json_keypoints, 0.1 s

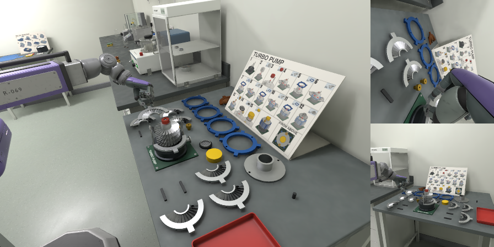R 650 -21 132, -10 -51 -85, 98 -20 0, 0, tips 15 37 121, 16 61 122, 7 32 70, -8 29 64, -17 31 56. Base. Camera 401 -760 516, 41 73 -54, 83 -54 -11
{"arm": {"points": [662.2, 40.9, 234.5, 639.9, -18.9, 132.4, 659.5, -22.8, 132.3], "thumb": [15.1, 36.7, 121.1], "index": [16.0, 60.6, 121.9], "middle": [7.1, 32.3, 69.9], "ring": [-7.7, 29.0, 63.8], "little": [-16.8, 30.7, 56.0]}, "base": [0.0, 0.0, 0.000]}

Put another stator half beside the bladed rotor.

{"arm": {"points": [673.8, 6.6, 217.4, 651.8, -53.8, 115.6, 671.5, -57.7, 115.7], "thumb": [21.4, 76.2, 95.9], "index": [24.6, 18.4, 99.0], "middle": [7.1, 32.3, 69.8], "ring": [-7.9, 29.3, 62.4], "little": [-16.3, 30.7, 56.7]}, "base": [0.1, -0.1, 0.000]}
